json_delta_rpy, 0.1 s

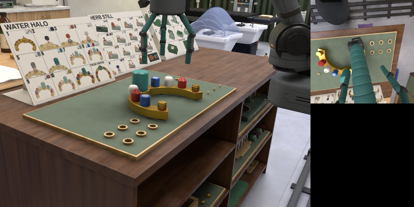R 429 312 203, 0 0 -100, -63 78 0, 128. Base. Camera -85 1132 426, 52 -78 -35, -83 -56 4

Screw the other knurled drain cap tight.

{"done": true}
